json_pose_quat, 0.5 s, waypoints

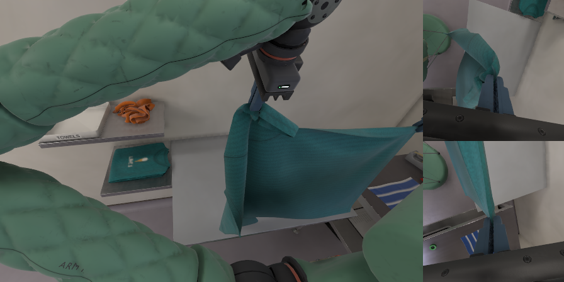R 388 -304 639, 34 2 -94, 94 4 34, 4. L 363 201 754, 34 2 -94, 94 4 34, 4. Base. Camera 22 332 966, 73 -9 -67, -11 -99 2
{"right": {"position": [0.388, -0.304, 0.639], "rotation": [0.116, 0.681, 0.712, 0.126], "gripper": 0.004}, "left": {"position": [0.363, 0.201, 0.754], "rotation": [0.118, 0.680, 0.713, 0.127], "gripper": 0.004}, "base": [0.000, 0.000, 0.000]}

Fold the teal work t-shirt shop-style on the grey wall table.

{"right": {"position": [0.387, -0.304, 0.639], "rotation": [0.117, 0.679, 0.713, 0.127], "gripper": 0.003}, "left": {"position": [0.361, 0.201, 0.755], "rotation": [0.117, 0.678, 0.714, 0.129], "gripper": 0.000}, "base": [0.000, 0.001, 0.000]}
